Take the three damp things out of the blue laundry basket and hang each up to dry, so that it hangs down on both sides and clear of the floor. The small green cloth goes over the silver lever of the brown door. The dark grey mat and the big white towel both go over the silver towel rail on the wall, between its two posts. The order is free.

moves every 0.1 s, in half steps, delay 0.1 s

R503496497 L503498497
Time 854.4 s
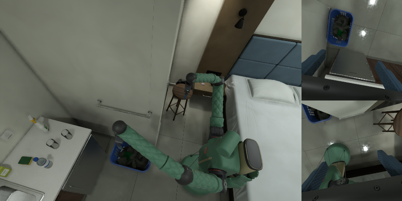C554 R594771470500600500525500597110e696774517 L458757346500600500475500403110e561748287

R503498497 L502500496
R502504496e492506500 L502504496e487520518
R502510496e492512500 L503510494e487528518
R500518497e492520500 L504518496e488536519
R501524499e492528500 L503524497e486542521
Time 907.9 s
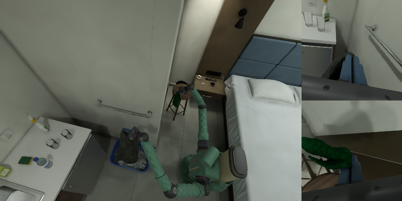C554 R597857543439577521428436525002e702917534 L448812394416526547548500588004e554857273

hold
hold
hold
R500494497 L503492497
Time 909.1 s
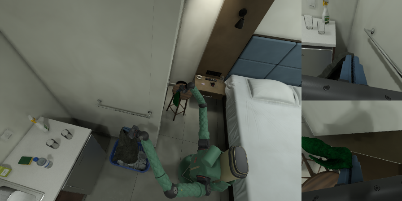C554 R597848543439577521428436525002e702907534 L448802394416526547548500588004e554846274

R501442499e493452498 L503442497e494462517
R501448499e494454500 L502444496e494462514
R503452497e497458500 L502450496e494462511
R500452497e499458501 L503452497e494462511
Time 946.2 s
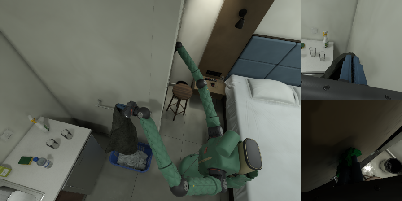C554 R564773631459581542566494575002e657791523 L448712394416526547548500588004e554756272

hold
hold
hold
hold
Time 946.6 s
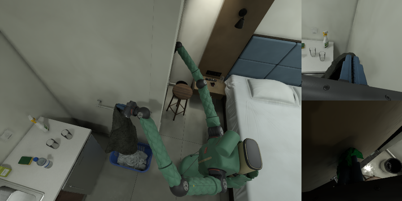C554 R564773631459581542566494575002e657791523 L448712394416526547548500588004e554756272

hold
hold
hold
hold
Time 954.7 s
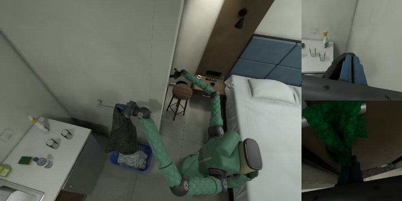C554 R581854613433567533535489593002e722853533 L448712394416526547548500588004e554757272

hold
hold
hold
hold
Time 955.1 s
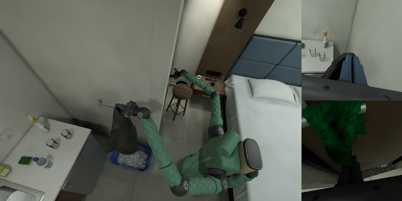C554 R581854613433567533535489593002e722853533 L448712394416526547548500588004e554757272

hold
hold
hold
hold
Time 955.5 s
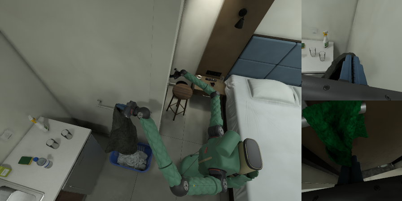C554 R581854613433567533535489593002e722853533 L448712394416526547548500588004e554757272

hold
R497502494
R492510491
R486518488
R482522487499502501500
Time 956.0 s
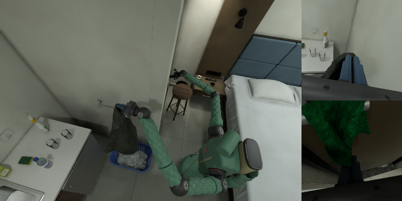C554 R579857612433567533535489593002e722853533 L448712394416526547548500588004e554757272

R485520487
R489514488500500500500
R496506493
R499498496
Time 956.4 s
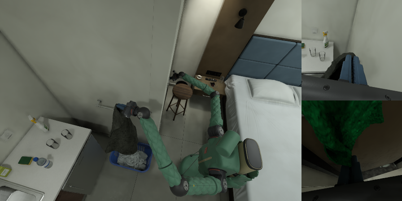C554 R577861611433567533536490593002e722852533 L448712394416526547548500588004e554757273

hold
hold
hold
hold
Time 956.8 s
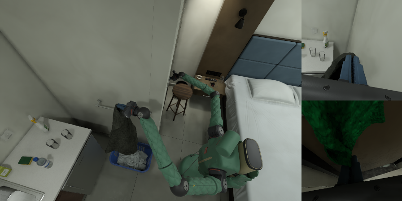C554 R576861611433567533536490593002e722852533 L448712394416526547548500588004e554757272

hold
R503496497500500500540
R504496496500500500540
R504496496501500501540
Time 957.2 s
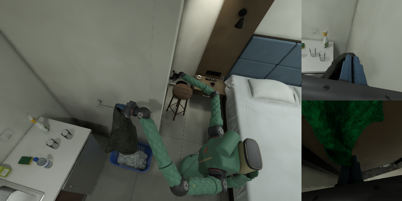C554 R577861610434567533536490593023e722853533 L448712394416526547548500588004e554757272

R506498495501500501521
R516498491501498504500
R527496485501498507500e520522492
R537496482500498508500e526532490
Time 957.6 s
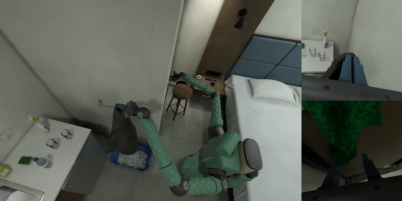C554 R580862609431565533535490593044e726856531 L448712394416526547548500588004e554757273

R543494476501496510500
R553490472502494511500
R559480467502494514500
R567466460502494517500e555554468
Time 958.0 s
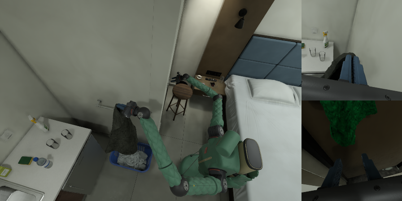C554 R590860604425558531533492594044e736865526 L448712394416526547548500588004e554757272

R572456455504494519500e554562464
R564460460504494519500e544552468
R549468468502494514500e529538476
R529482481
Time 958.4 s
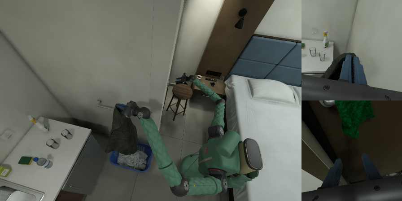C554 R604853596417548529530494595044e747878519 L448712394415526547548500588004e554757273

hold
L502494496
hold
hold
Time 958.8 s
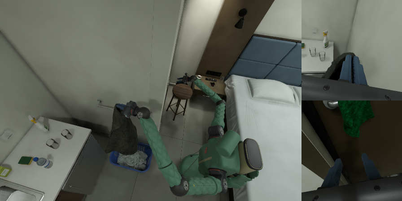C554 R605852595417547529530494595044e748879518 L448712394416526547548500588004e554757273

R503494497
R503494497 L504494496
R503494497
R503496497
R503496497
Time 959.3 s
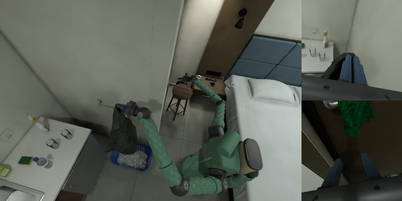C554 R605852595417547529530494595044e748879518 L448712394416526547548500588004e554757273

hold
hold
hold
hold
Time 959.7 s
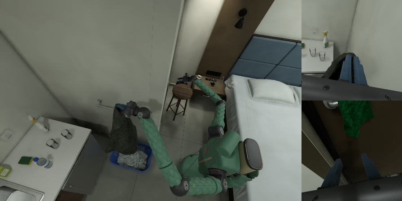C554 R605852595417547529530494595044e748879518 L448712394416526547548500588004e554757273

hold
hold
hold
hold
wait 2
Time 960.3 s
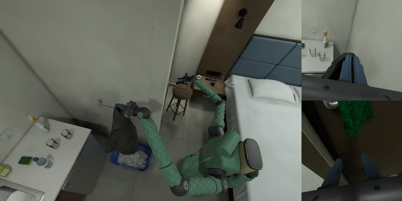C554 R605852595417547529530494595044e748879518 L448712394416526547548500588004e554757273

hold
hold
hold
hold
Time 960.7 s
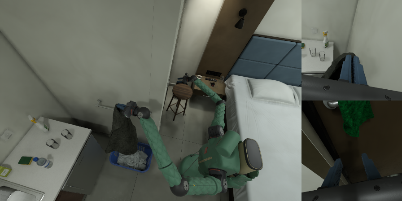C554 R605852595417547529530494595044e748879518 L448712394416526547548500588004e554757273

hold
hold
hold
R503490489 L507502490502500493500
